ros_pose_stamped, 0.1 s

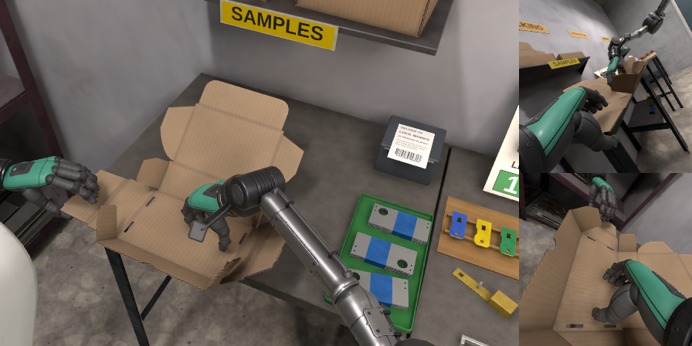R 513 51 867, 1 0 -100, 32 95 0, 61, tips 15 9 124, 21 85 125, 4 84 125, -12 85 122, -28 87 109. L 465 310 860, 21 -64 -74, -35 66 -67, 61, tips 15 -9 124, 21 -85 125, 4 -85 125, -12 -85 122, -27 -87 109. Base. Camera 80 -227 1549, 64 27 -71, 42 -91 3
right_pose: {position: {x: 0.5131, y: 0.0510, z: 0.8671}, orientation: {x: 0.161, y: 0.987, z: -0.001, w: 0.006}}
right_gripper: {position: 0.0608}
right_thumb: {thumb_x: 0.0152, thumb_y: 0.0089, thumb_z: 0.1244}
right_index: {index_x: 0.0213, index_y: 0.0853, index_z: 0.1251}
right_middle: {middle_x: 0.0040, middle_y: 0.0840, middle_z: 0.1250}
right_ring: {ring_x: -0.0124, ring_y: 0.0850, ring_z: 0.1217}
right_little: {little_x: -0.0279, little_y: 0.0872, little_z: 0.1093}
left_pose: {position: {x: 0.4652, y: 0.3099, z: 0.8602}, orientation: {x: -0.205, y: 0.909, z: -0.360, w: 0.036}}
left_gripper: {position: 0.0608}
left_thumb: {thumb_x: 0.0151, thumb_y: -0.0089, thumb_z: 0.1240}
left_index: {index_x: 0.0209, index_y: -0.0846, index_z: 0.1253}
left_middle: {middle_x: 0.0041, middle_y: -0.0849, middle_z: 0.1250}
left_ring: {ring_x: -0.0124, ring_y: -0.0847, ring_z: 0.1217}
left_little: {little_x: -0.0273, little_y: -0.0872, little_z: 0.1091}
base: {forward: 0.0000, left: 0.0000, turn_left: 0.000}

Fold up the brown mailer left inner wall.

right_pose: {position: {x: 0.5121, y: 0.0462, z: 0.8550}, orientation: {x: 0.161, y: 0.987, z: -0.011, w: 0.001}}
right_gripper: {position: 0.0588}
right_thumb: {thumb_x: 0.0134, thumb_y: 0.0087, thumb_z: 0.1244}
right_index: {index_x: 0.0212, index_y: 0.0834, index_z: 0.1252}
right_middle: {middle_x: 0.0047, middle_y: 0.0820, middle_z: 0.1260}
right_ring: {ring_x: -0.0124, ring_y: 0.0858, ring_z: 0.1217}
left_pose: {position: {x: 0.4694, y: 0.3007, z: 0.8818}, orientation: {x: -0.204, y: 0.910, z: -0.359, w: 0.035}}
left_gripper: {position: 0.0610}
left_thumb: {thumb_x: 0.0151, thumb_y: -0.0086, thumb_z: 0.1243}
left_index: {index_x: 0.0209, index_y: -0.0852, index_z: 0.1255}
left_middle: {middle_x: 0.0041, middle_y: -0.0847, middle_z: 0.1250}
left_ring: {ring_x: -0.0125, ring_y: -0.0844, ring_z: 0.1217}
left_little: {little_x: -0.0270, little_y: -0.0873, little_z: 0.1089}
